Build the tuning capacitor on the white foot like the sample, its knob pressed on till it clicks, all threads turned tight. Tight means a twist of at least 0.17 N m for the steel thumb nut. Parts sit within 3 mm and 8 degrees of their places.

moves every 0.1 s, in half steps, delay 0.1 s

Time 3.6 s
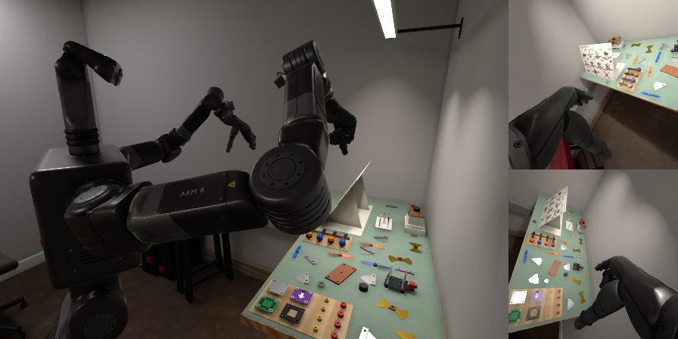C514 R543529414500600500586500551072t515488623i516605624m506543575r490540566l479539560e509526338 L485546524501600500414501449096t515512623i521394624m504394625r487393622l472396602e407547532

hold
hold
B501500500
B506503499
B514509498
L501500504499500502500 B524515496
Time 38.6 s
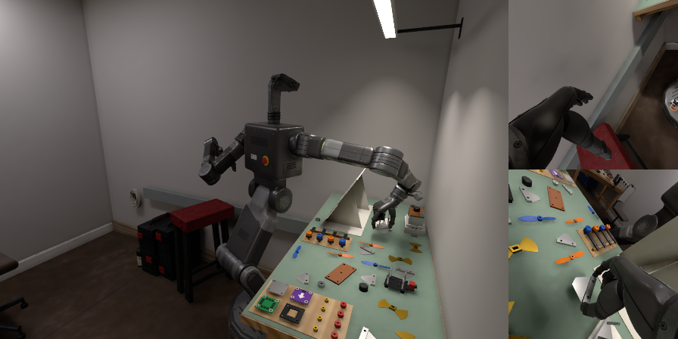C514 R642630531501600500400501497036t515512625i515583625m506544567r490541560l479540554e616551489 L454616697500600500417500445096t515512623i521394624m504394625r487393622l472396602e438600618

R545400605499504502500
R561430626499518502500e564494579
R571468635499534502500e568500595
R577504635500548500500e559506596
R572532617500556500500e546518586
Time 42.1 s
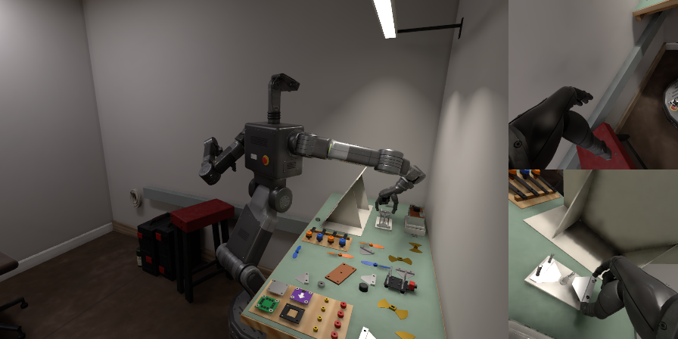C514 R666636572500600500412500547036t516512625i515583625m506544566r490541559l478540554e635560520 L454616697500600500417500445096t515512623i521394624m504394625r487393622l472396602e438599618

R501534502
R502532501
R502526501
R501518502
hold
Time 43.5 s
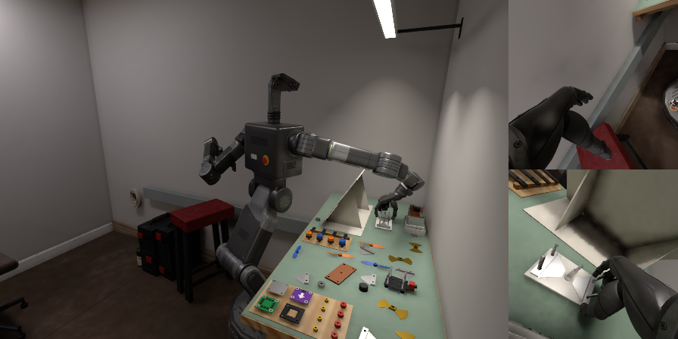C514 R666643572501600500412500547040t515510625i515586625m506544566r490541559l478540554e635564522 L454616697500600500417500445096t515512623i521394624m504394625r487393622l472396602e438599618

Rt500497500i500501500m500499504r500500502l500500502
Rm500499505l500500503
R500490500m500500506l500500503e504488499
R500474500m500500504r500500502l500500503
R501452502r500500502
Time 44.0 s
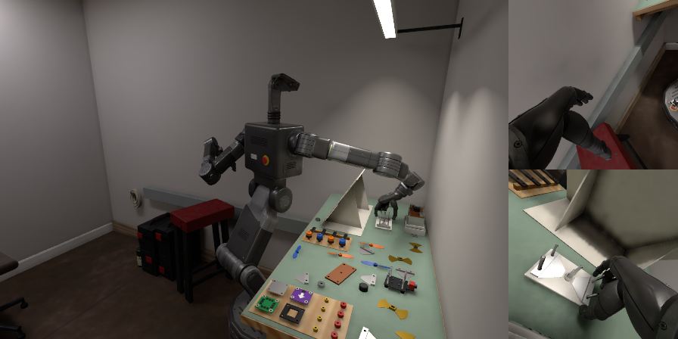C514 R666640572501600500412501547043t516507625i515587625m506544573r490541562l478540557e635562522 L454616697500600500417500445096t515512623i521394624m504394625r487393622l472396602e438599618

R501434502r500500502
R501422502m500500501r500500502
R502420501r500500502l501499501
R501420502
R501426502r500499501
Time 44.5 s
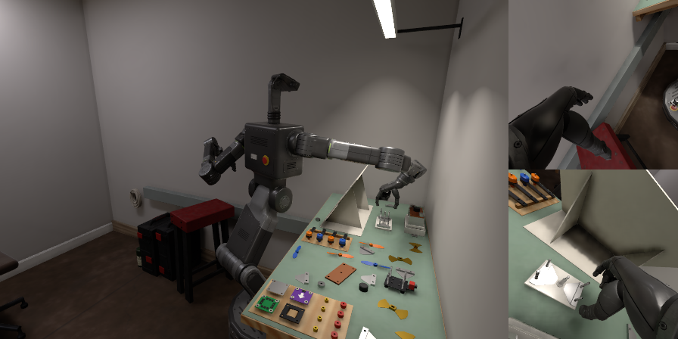C514 R666624572501600500412501547043t516507625i515587625m506544574r490541565l479539559e634555517 L454616697500600500417500445096t515512623i521394624m504394625r487393622l472396602e438599618

R501452502r500499501l500500501
hold
R501496502
R501500502
hold
Ri500501500
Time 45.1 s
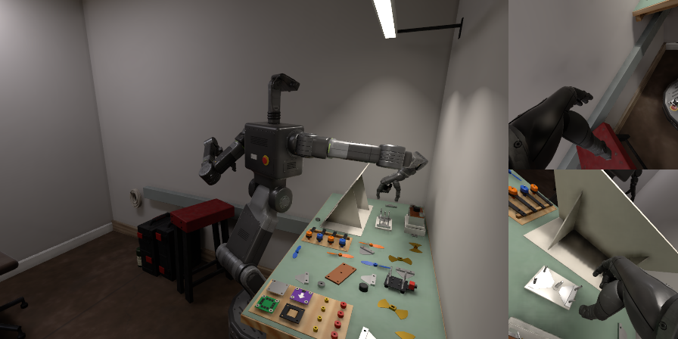C514 R666618572501600500412500547043t516507625i515587625m506544574r490540566l478539560e634553516 L454616697500600500417500445096t515512623i521394624m504394625r487393622l472396602e438599618

Rt499495500i499505500
Rt499488500i499512500
Rt500484499i500515499
Rt500486498i500512498
Ri501506498
hold
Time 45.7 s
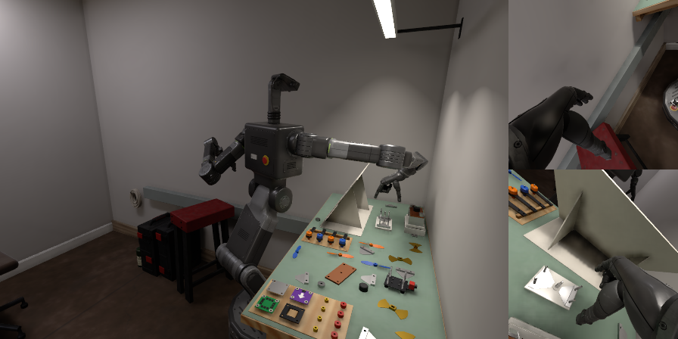C514 R666618572501600500412500547069t515489623i515604624m506544574r490540566l478539560e634553516 L454616697500600500417500445096t515512623i521394624m504394625r487393622l472396602e438599618

hold
hold
hold
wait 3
R493508475502508499500t500509501i499497500e488494469
R483520443507518498500t500515501i499491500e470494433
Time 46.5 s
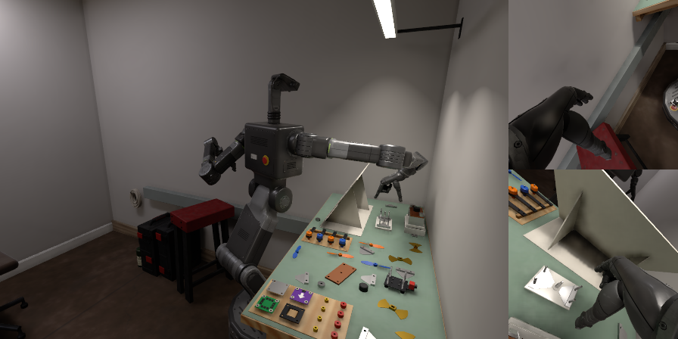C514 R665619570501600501413501550063t515493624i515598626m506544574r490540566l478539560e633553514 L454616697500600500417500445096t515512623i521394624m504394625r487393622l472396602e438599618

R466530401509530496500t500515499i500490500
R453534376509538496500t500512493
R445532359506544495500t501513485i501493490
R441530358503548497500t501510485i500489484
R443526359501554498500t501509489i501490483
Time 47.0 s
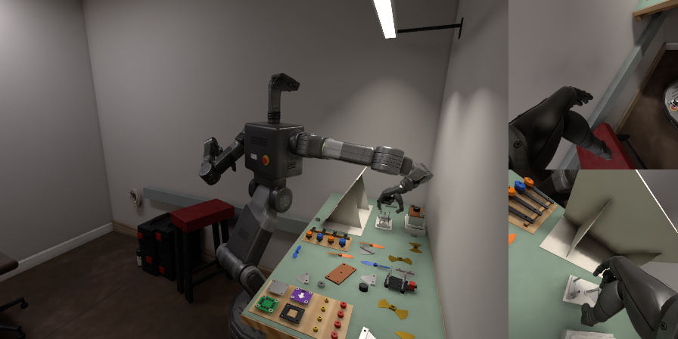C514 R653627539506600505434500576032t516515609i515580614m506544574r490540566l478539560e613550486 L454616697500600500417500445096t515512623i521394624m504394625r487393622l472396602e438599618

R445526359500558500500t501511495i501491490
R449526354499564502500t501510498i502490497e384470427
R451528354499568504500t501505500i501492500
R458530357498574506500t500501500
R467532361498578508500t500499500i500496500
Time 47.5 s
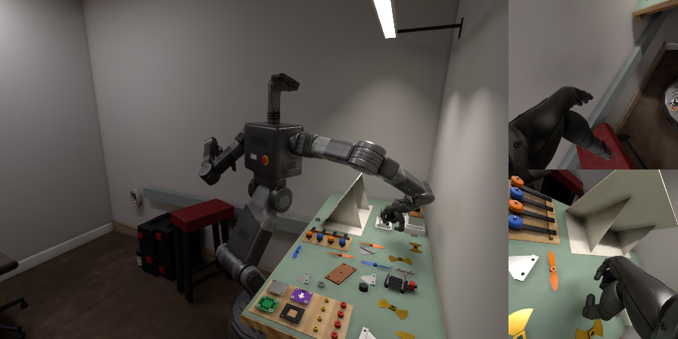C514 R642633508506600502478500598017t517524607i517569608m506544574r490540566l478539560e587543470 L454616697500600500417500445096t515512623i521394624m504394625r487393622l472396602e438599618

R482536376500578508500
R492538398500572508500t500502500e454508487
R501538434498552506500t500500499e471520492
R504534464499532504500t500503499i501497499m500500498r500500498l501500498e488520497
R504522487499516502500t500501500i500499500m500500501r500500501l501500500e498512499
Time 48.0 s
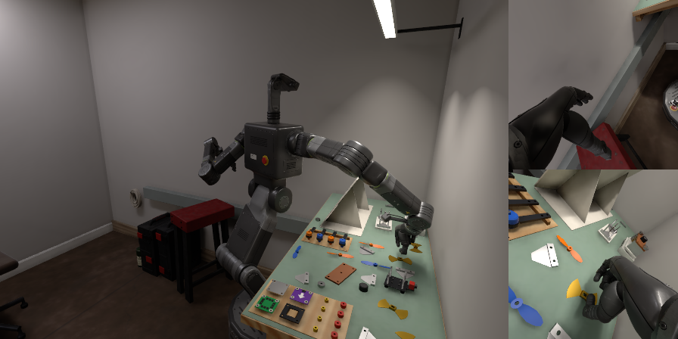C514 R640642486500600500528500596015t517525606i517566608m506544574r490540565l479539560e578545467 L454616697500600500417500445096t515512623i521394624m504394625r487393622l472396602e438599618

Rt500502500i500498499m500500499r500500499l500500499e496506499
Ri499502500m500500501r500500501l500500501
hold
hold
hold
hold
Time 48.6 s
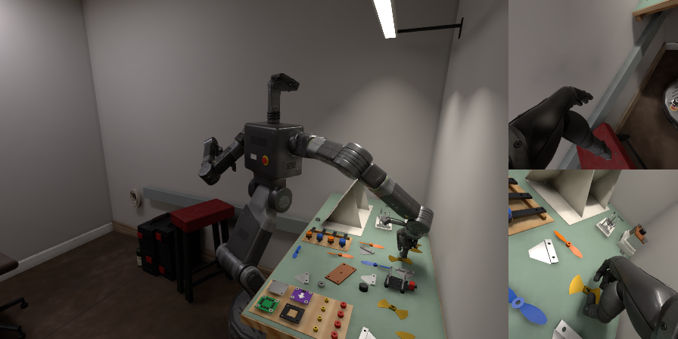C514 R640643485500600500531500595013t517527606i517567607m506543574r490540566l479539560e578546467 L454616697500600500417500445096t515512623i521394624m504394625r487393622l472396602e438599618

R501496504
hold
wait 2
R503512503
R503524503
R503532503e506526502 Le501500498
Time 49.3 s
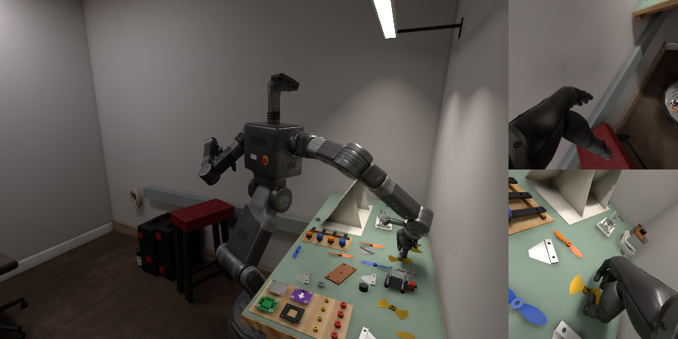C514 R640646485500600500531500595013t517527606i517567607m506543574r490540566l479539560e579547468 L454616697500600500417500445096t515512623i521394624m504394625r487393622l472396602e438599618

R501530502e504528501
R501524502
R499514502
hold
hold
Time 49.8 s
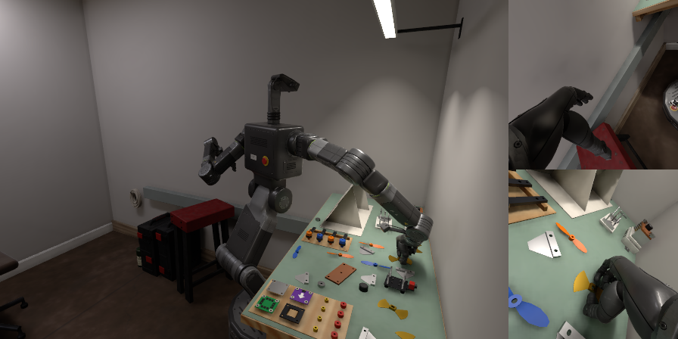C514 R640651485500600500531500595013t517527606i517567607m506543574r490540566l479539560e581551468 L454616697500600500417500445096t515512623i521394624m504394625r487393622l472396602e438600618

hold
R501500502t500502500i500498500
Rt501504500i501495500
hold
Rt500503500i500495500
Rt500502500i500495500
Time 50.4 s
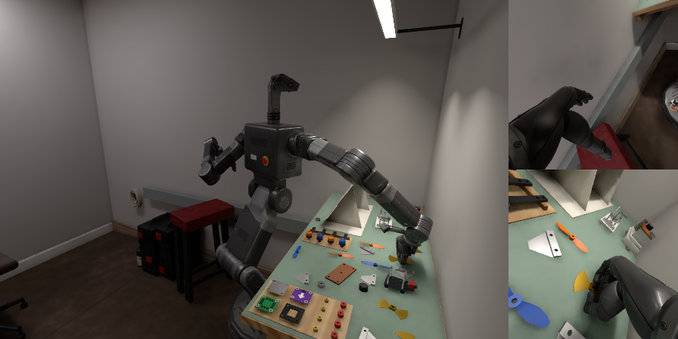C514 R640651485500600500531500595007t518531606i518562608m506543574r490540566l479539560e581551468 L454616697500600500417500445096t515512623i521394624m504394625r487393622l472396602e438600618

Ri500495500
Rt500502500i501495500
Rt500503500i500499500
Rt500501500i500499499
Rt501503498i501497497m500500498r500500498l500500498
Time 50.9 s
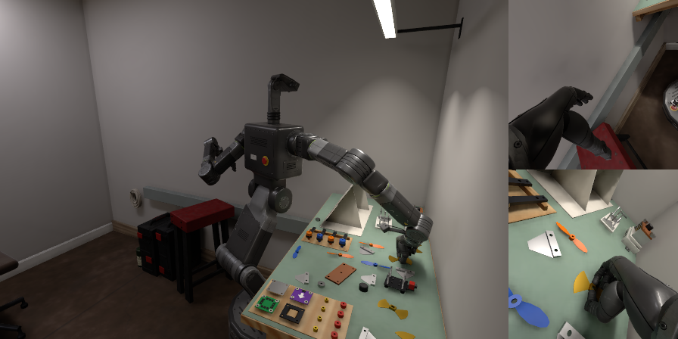C514 R640651485500600500531500595003t517533606i518559608m506543574r490540566l479539560e581551468 L454616697500600500417500445096t515512623i521394624m504394625r487393622l472396602e438600618

Rt501504497i501494496m500500497r500500497
R501494502i501494497m500500497l501500497
R501488502t500505498i501493497m500500497r500500497
R501472504m500500497r500500497l501501497
R501454511500498500500m500500497
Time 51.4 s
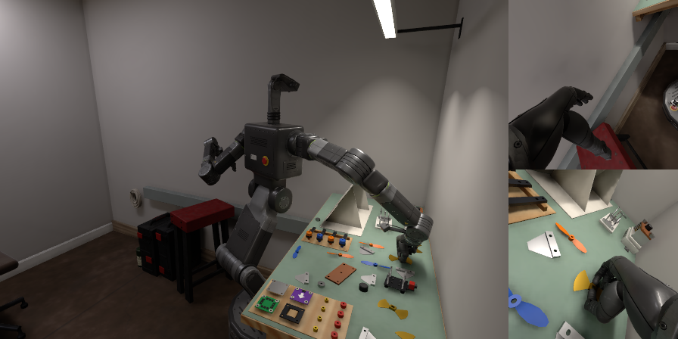C514 R640649485500600500531500595003t518533606i518558608m506544570r490540562l479540556e580550468 L454616697500600500417500445096t515512623i521394624m504394625r487393622l472396602e438600618

R511436543500488500500m500500497r500500497l500500498
R519428578500474500500m500500497l500500498
R527432616500458500500m500500497r500501497l500500498
R529440636500446500500
R530450646500436500500m500501497l500501498
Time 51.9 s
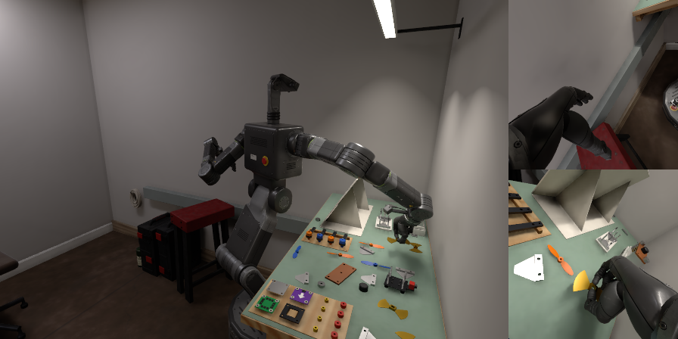C514 R645634504500600500507500600003t518533606i518558608m506544565r491541558l479540553e583546469 L454616697500600500417500445096t515512623i521394624m504394625r487393622l472396602e438600618

R531456651500430500500
R531462653500422500500r499501499
R533468653500418500500
R538478650500414500500
R539488645500414500500r500501499l500501499e630518613
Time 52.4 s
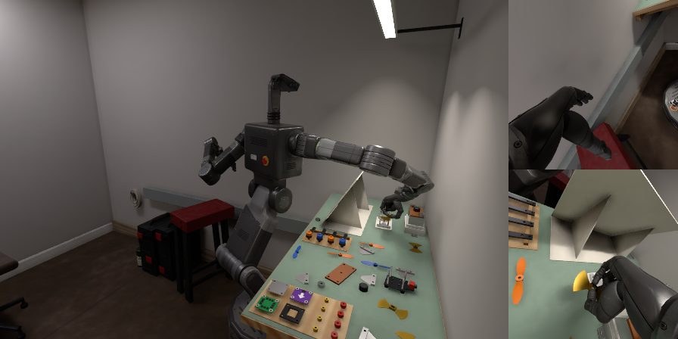C514 R652626539500600500447500585003t518533606i518558608m506545563r490542557l478541551e609550483 L454616697500600500417500445096t515512623i521394624m504394625r487393622l472396602e438600618

R539502630500418500500e618516624
R536514604500430500500e595512619
R526526568500450500500e561516591
R515528536500472500500
R505522512
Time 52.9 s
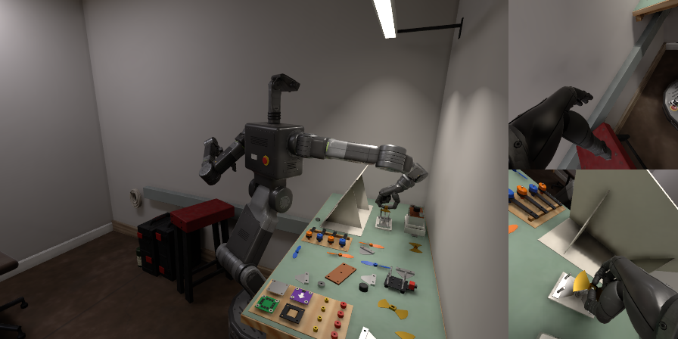C514 R660630561500600500412500547003t518533606i518558608m506545563r490542556l478542551e629553507 L454616697500600500417500445096t515512623i521394624m504394625r487393622l472396602e438599618

hold
R501502502500500500500
hold
hold
R501498504500494500500
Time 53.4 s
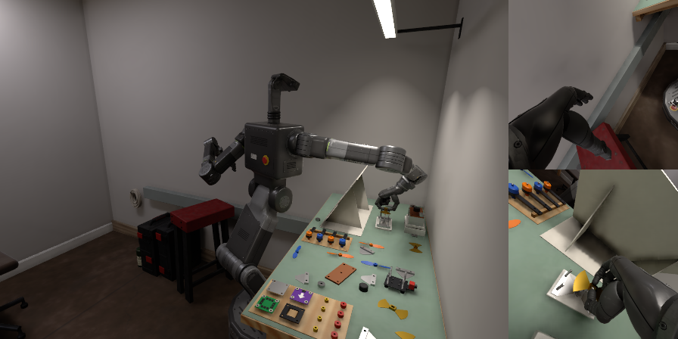C514 R660631561500600500412500547003t518533606i518558608m506545563r490542556l478542551e630554508 L454616697500600500417500445096t515512623i521394624m504394625r487393622l472396602e438599618

R499498504500490500500
hold
R499502502498496499500
R499506502
R499508502
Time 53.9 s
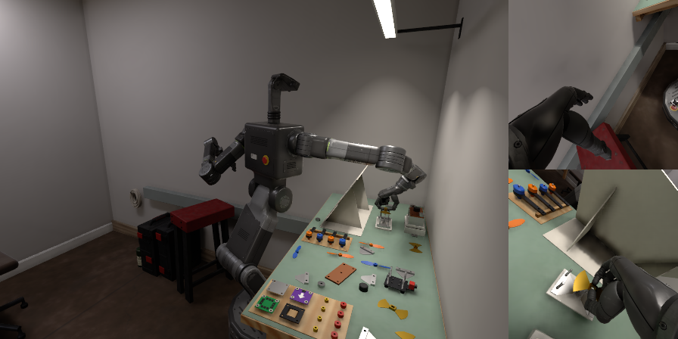C514 R659632561500600500409500542003t518533606i518558608m506545563r490542556l478542551e631554509 L454616697500600500417500445096t515512623i521394624m504394625r487393622l472396602e438599618

R501508502
R502510501
R501514502
R501520502
R501520502
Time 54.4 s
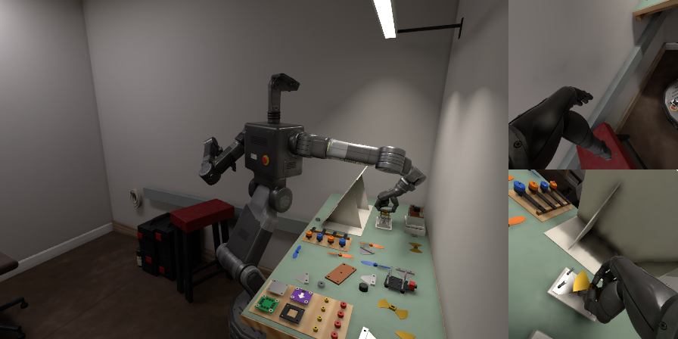C514 R659635561500600500409500542003t518533606i518558608m506545563r490542556l478542551e631556510 L454616697500600500417500445096t515512623i521394624m504394625r487393622l472396602e438599618

R501518502
R501514502
R501512502
R500512500
R500512500
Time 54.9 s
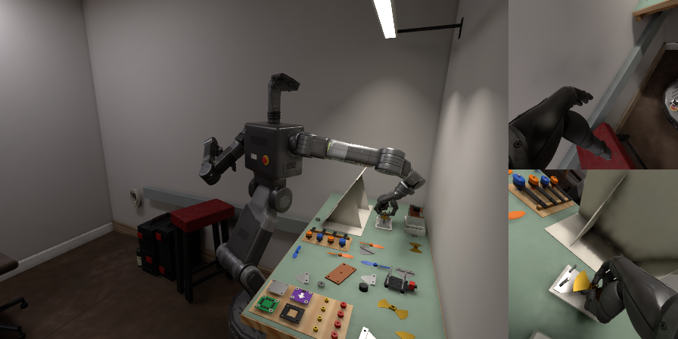C514 R659639561500600500409500542003t518533606i518558608m506545563r490542556l478542551e631558511 L454616697500600500417500445096t515512623i521394624m504394625r487393622l472396602e438599618

R502518501
R501524502
R501530502
R501530502
R501522502t499505497r500501500
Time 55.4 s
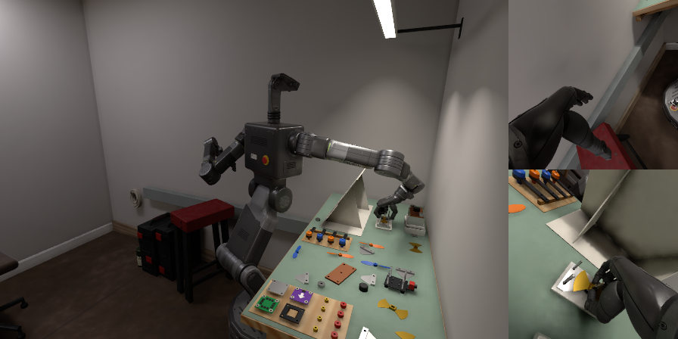C514 R659645561500600500409500542003t518533606i518558608m506545563r490543556l478542550e632560513 L454616697500600500417500445096t515512623i521394624m504394625r487393622l472396602e438599618

R501514502
hold
R501504502
hold
hold
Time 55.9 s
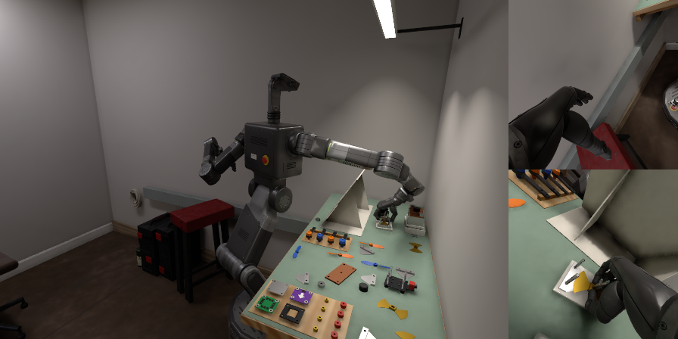C514 R659646561500600500410500543003t517534606i518558608m506545562r490543556l478542550e632561514 L454616697500600500417500445096t515512623i521394624m504394625r487393622l472396602e438599618

hold
hold
hold
hold
hold
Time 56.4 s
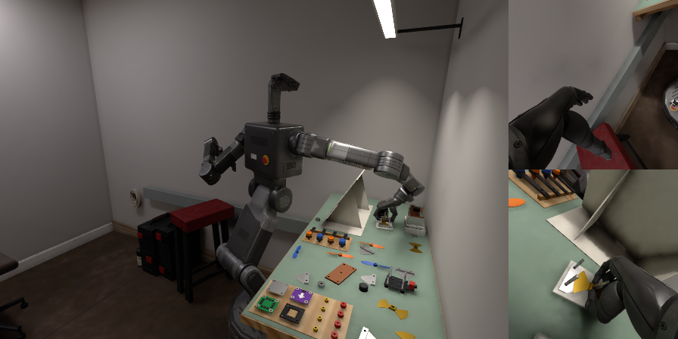C514 R660646561500600500410500543003t517534606i518558608m506545562r490543556l478542550e632561514 L454616697500600500417500445096t515512623i521394624m504394625r487393622l472396602e438599618

Rt500503499i501496499
Rt499500500i500499500
Rt500499500i500501500
Rt500498500i499502500
Rt500497500i499503500
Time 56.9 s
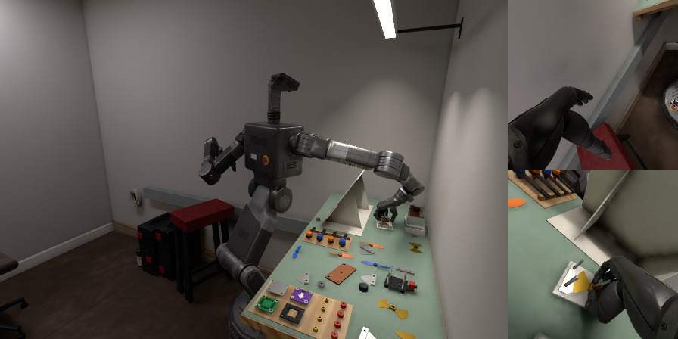C514 R659646561500600500409500542005t517532606i518560609m506545562r490543556l478542550e632561514 L454616697500600500417500445096t515512623i521394624m504394625r487393622l472396602e438599618

Rt500497500i500503500
Rt500496500i499505499m500500503r500498503l501498503
Rt500498500i500504499m500499505r500499503l500498503
Rm500499510r500498506l501498507
Rm500499506l500499505
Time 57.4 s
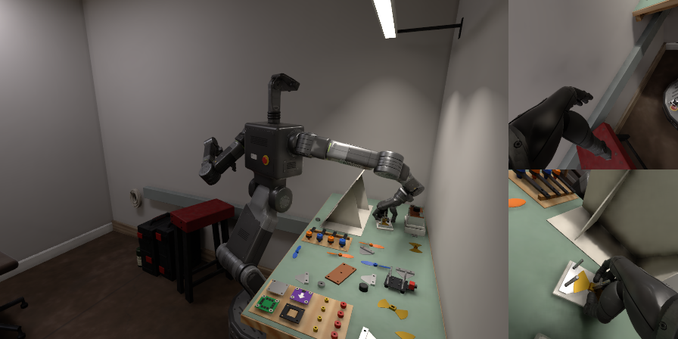C514 R660646561500600500409500542011t517528606i518565608m506544568r490542560l479540554e632561514 L454616697500600500417500445096t515512623i521394624m504394625r487393622l472396602e438599618

R499484502t500501500m500500506l500499505 L493502494
R499458502m500501507r500500502l500500505e500474487 L478504481
R501430502m500501507r500500502l500500505 L459510461
R500416500m500500502r500500502l501500502 L441518445
R502410509504500499500m500500498r500500502l500500499 L436522440
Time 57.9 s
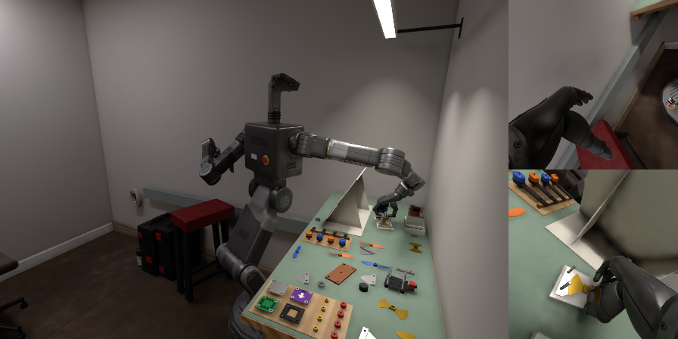C514 R659636561500600500409500542011t517529606i518566608m506544578r490541564l479539561e631556510 L448618691500600500417500445096t515512623i521394624m504394625r487393622l472396602e440598611

R508406521512498495500 L441524445e527508464
R511406532516498494500m500500498r500499501l500500499 L456524458e531526486
R512406539514498494500 L470524473e530530498
R510418536512498495500 L485518487e518518501
R510434530509500496500 L493508496
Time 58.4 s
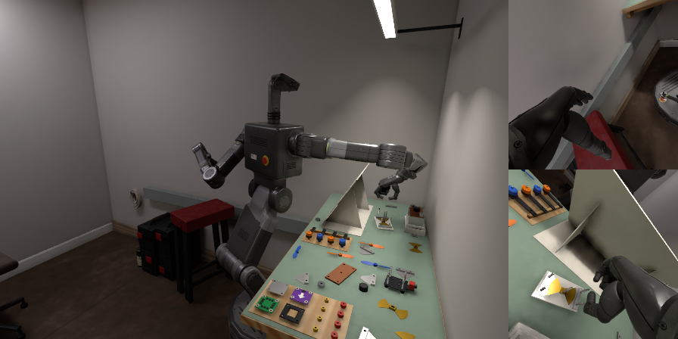C514 R662612568505599511409500541010t517529606i518565608m506544574r490540566l478539560e629550506 L437624681500600500416500445096t515512623i521394624m504394625r487393622l472396602e446602607

R508462517
R505482510
R503494505500500500500
L501500502
hold
hold
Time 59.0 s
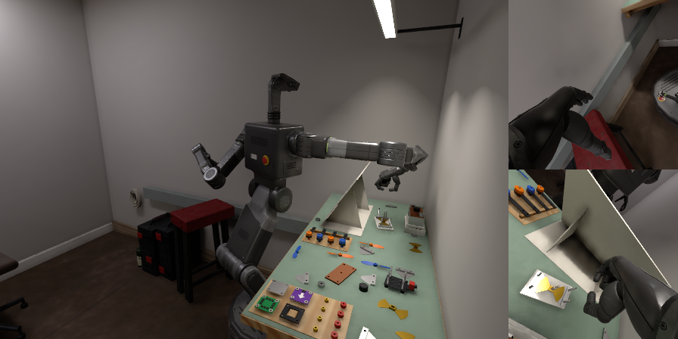C514 R662609570506599513409500541010t517529606i518565608m506544574r490540566l478539560e630548507 L437624681500600500417500445096t515512623i521394624m504394625r487393622l472396602e446602607

hold
R501502502 L499500504
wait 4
Rt501497504i499504506
Rt501486514i497516515
Rt501475517i497530516
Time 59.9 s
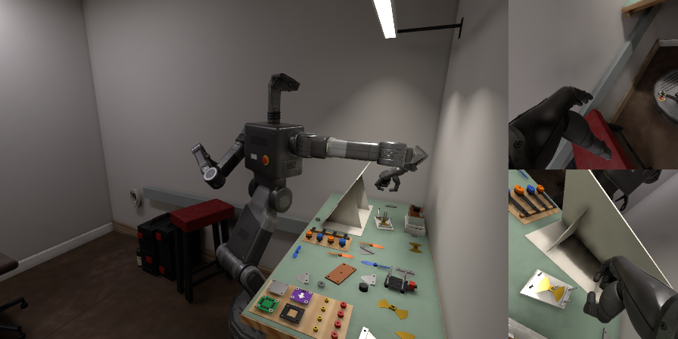C514 R662609570506599513409500541013t518527609i517568612m506544574r490540566l478539560e630549507 L437624681500600500417500445096t515512623i521394624m504394625r487393622l472396602e446602607

Rt499466512i499533508
Rt499473504
Rt498485500i501510499
Rt497493499
Ri500501500
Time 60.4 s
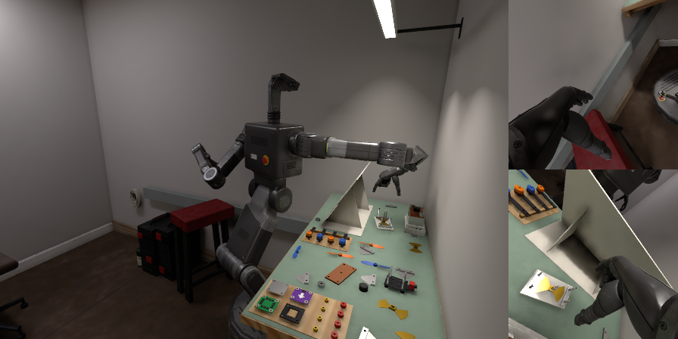C514 R662609570506599513409500541070t517490624i515606624m506544574r490540566l478539560e630549507 L437624681500600500417500445096t515512623i521394624m504394625r487393622l472396602e446602607

hold
B501500500
B507504499
B519511499
B533518498
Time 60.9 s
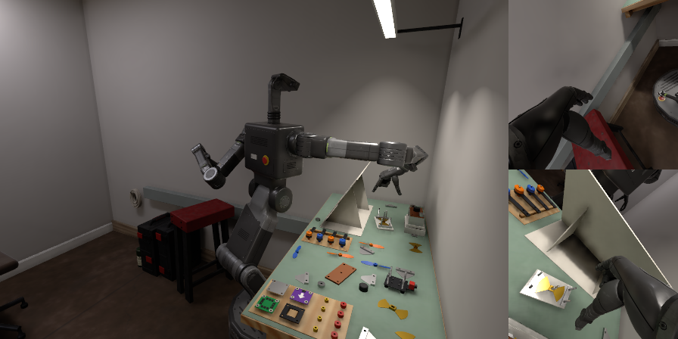C514 R663609571506599513409500542072t515488622i515606624m506544574r490540566l478539560e631549510 L438624683500600501416501445096t515512623i521394624m504394625r487393622l472396602e447602610

B544524497
B551528496
R503500505 B553530496
B550528496
B543523497
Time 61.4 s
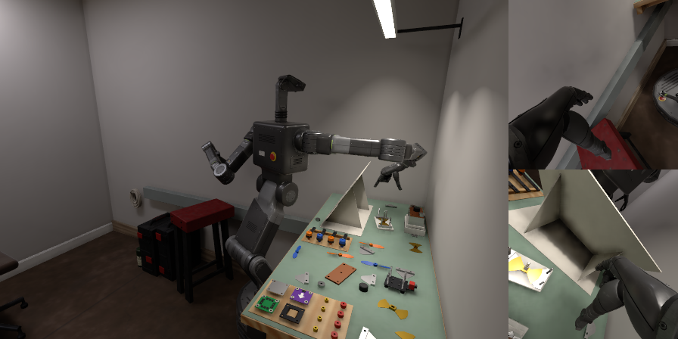C514 R678610597505599512410500543072t515488622i515606624m506544574r490540566l478539560e644549534 L454624712500600500416500446096t515512623i521394624m504394625r487393622l472396602e461602637

B532517498
B519510499
hold
hold
hold
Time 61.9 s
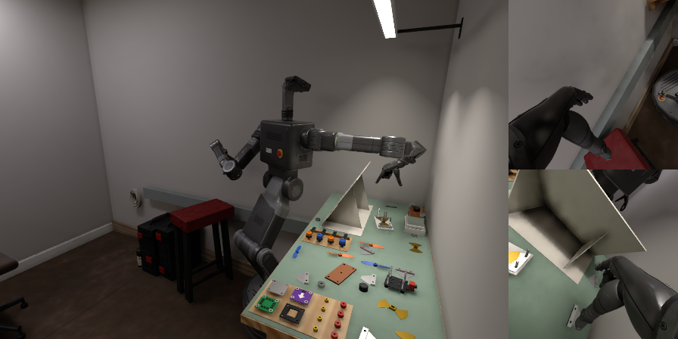C514 R683609606506599512410500543072t515488622i515606624m506544574r490540566l478539560e648549542 L459624721500600500415500447096t515512623i521394624m504394625r487393622l472396602e466602646

hold
hold
L505500510
hold
hold
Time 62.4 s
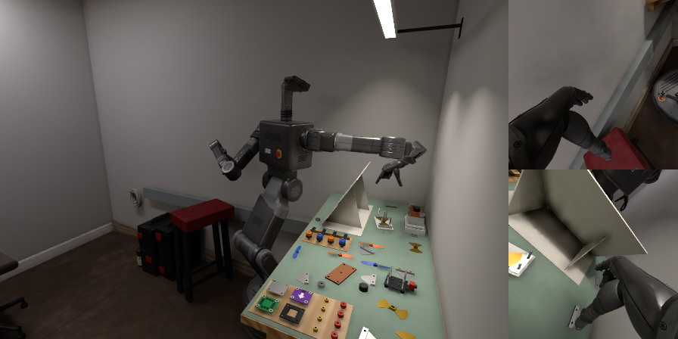C514 R682609605506599512410500543072t515488622i515606624m506544574r490540566l478539560e648549542 L459624720500600500416500447096t515512623i521394624m504394625r487393622l472396602e466602646

hold
hold
hold
R510510501500482500500t501506502i500498501
R516522496500464500500t501512502i500493502
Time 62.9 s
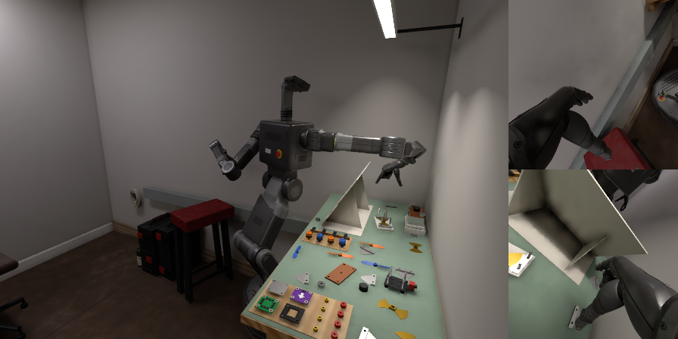C514 R682609604506599513410500543072t515488623i515606624m506544574r490540566l478539560e649549543 L459624720500600500416500446096t515512623i521394624m504394625r487393622l472396602e466602646

R520532497502450499500t500515502i500489502
R515536504507448498500i500488501
R512544524513462498500t500506500i500489500
R511554543515486498500i500498499
R526570555513518498500t500501498i500497500e514530539
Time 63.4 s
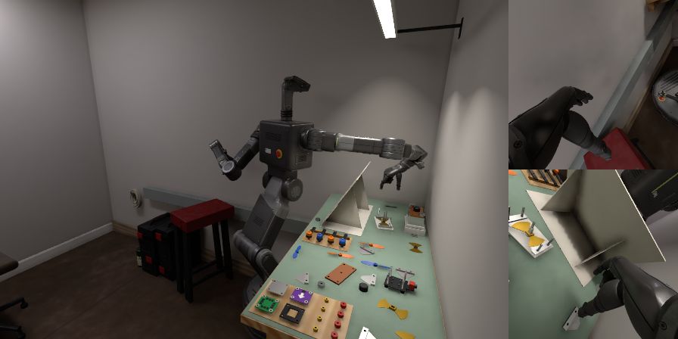C514 R685618606502598520400500510047t515505626i515589626m506544574r490540566l478539560e653554553 L459624720500600500416500447096t515512623i521394624m504394625r487393622l472396602e466602646

R541582558507540498500t500498500i500495500m500500499l500500499
R551580548501544498500t499500500i500498500m499500500
R548572535498536499500t500502500i500498500
R538554519498522499500t500508500i500496500m500500498r500501498l501500499
R526538510498514499500t500501500i499501500m501500500r500501500l501500501
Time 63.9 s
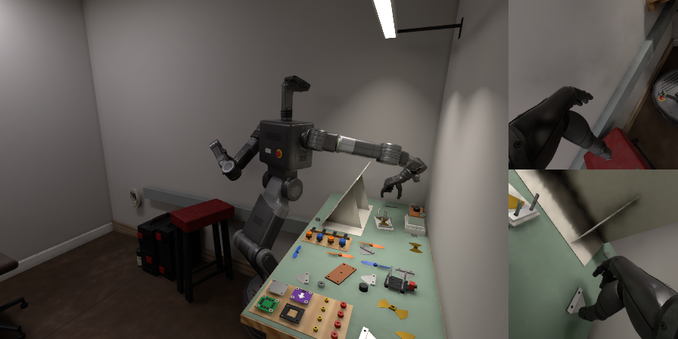C514 R695635617508597522406500535045t515505625i515587626m506544574r490540566l478539559e656563565 L459624720500600500416500446096t515512623i521394624m504394625r487393622l472396602e466602646

R515520504498506499500i500502500r500500501
Rm500500501l500500501
hold
hold
R501512502
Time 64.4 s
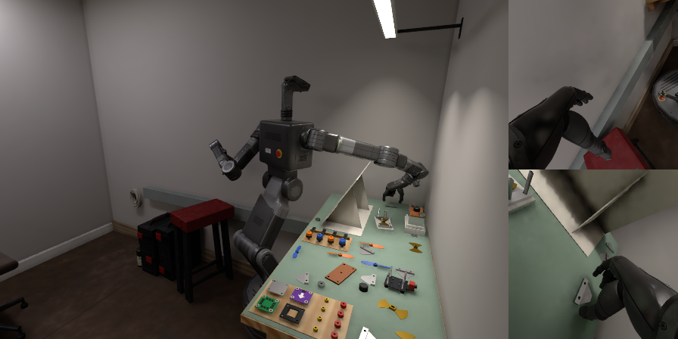C514 R697639617509597521408500538045t515506625i515587626m506544574r490540566l479539560e656565568 L459624720500600500416500446096t515512623i521394624m504394625r487393622l472396602e466602646

R501524502
R499534502
R501532502
R501524502
R501514502
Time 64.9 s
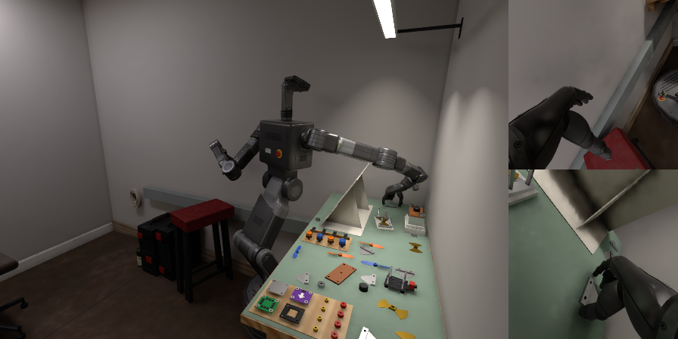C514 R697646618509597521408500538045t515506625i515587626m506544574r490540566l479539560e656568571 L459624720500600500416500446096t515512623i521394624m504394625r487393622l472396602e466602646

hold
hold
Rt500501500i500497500r500500499
R501502502t500506500i500493500m500500498r500500498l500500498
Rt500507500i500492500m500500497r500500497l501500497
R501498502i500492500m500500497r500500497
